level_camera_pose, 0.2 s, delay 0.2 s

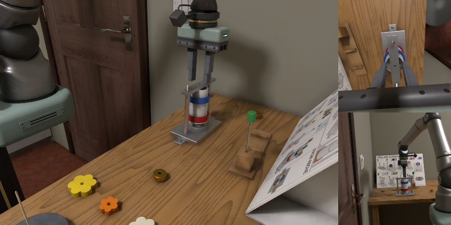R 75 197 574, -1 100 0, -79 -1 62, 31. Camera 349, 0 46 89, 100 0 0
R519549394499600500421499562031

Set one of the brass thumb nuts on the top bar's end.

R510547375499600500416500554037
